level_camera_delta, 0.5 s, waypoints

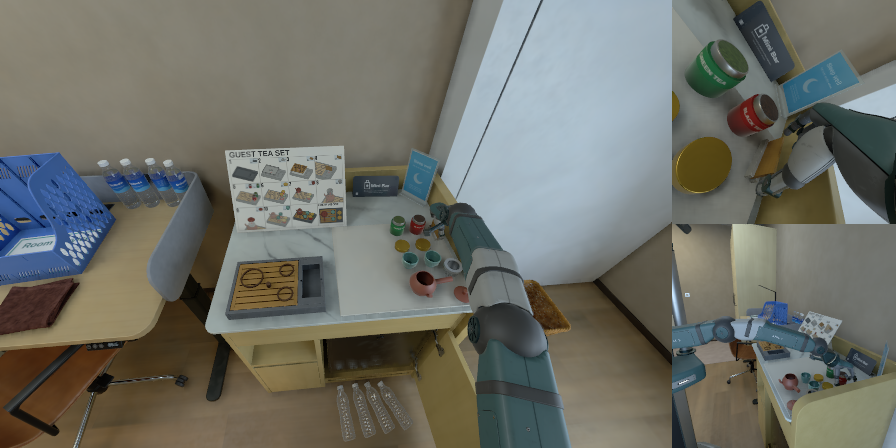R 368 641 643, 27 95 18, -8 -17 98, 55, tips 15 -2 125, 15 93 126, 6 44 74. Base. Head 60 45. Camera 695, 0 70 71, 100 0 0

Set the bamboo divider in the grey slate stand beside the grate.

R500509500501500500484t501513500i501486500m500500497 B500500500 E499500
